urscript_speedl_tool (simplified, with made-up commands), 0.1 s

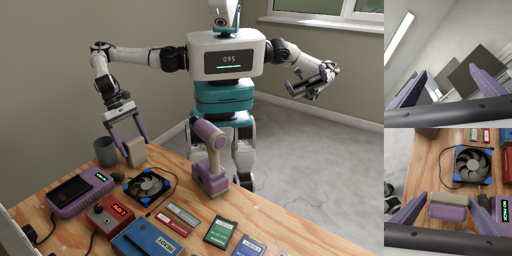R -242 611 820, 35 88 -32, -67 -1 -74, 97. L 353 356 835, -44 -57 -70, -86 49 14, 100. Camera 693, -2 54 84, 100 4 0

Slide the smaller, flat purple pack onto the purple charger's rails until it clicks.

right: speedl(in_tool([0.001, -0.004, 0.008, -0.02, -0.73, 0.03]), a=5)
right: rq_move(62)
left: speedl(in_tool([0.000, 0.000, 0.000, 0.00, 0.00, 0.00]), a=5)
left: rq_move(56)
